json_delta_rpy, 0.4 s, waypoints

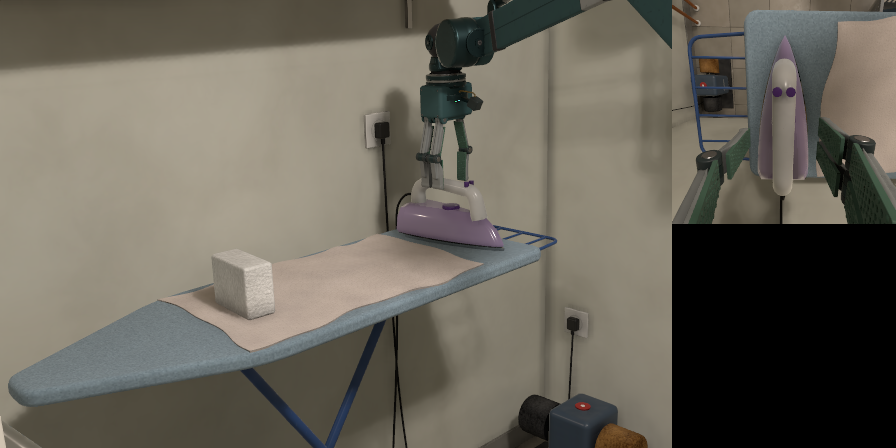R 483 -1019 1032, 0 0 -100, 71 70 0, 90. Camera 576 833 1417, 9 -96 -26, -100 -8 -5

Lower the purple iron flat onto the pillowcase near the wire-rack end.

{"arm": {"position": {"x": -0.3, "y": 0.3, "z": -25.8}, "rotation": {"roll": 0.0, "pitch": 0.0, "yaw": 0.5}}}
